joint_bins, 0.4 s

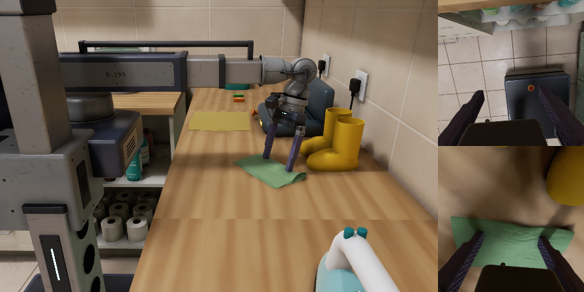R joints 88 71 71 -7 -102 -32, 36 -663 880, -13 21 -97, -84 -54 0, 80. L joints 0 2 18 0 -90 0, 470 171 873, 0 0 -100, 0 -100 0, 80. Torso joints 622. Camera -774 -515 1260, 92 1 -39, 1 -100 0

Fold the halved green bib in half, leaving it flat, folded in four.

130 123 123 133 138 128 255 128 128 128 128 128 128 255 128
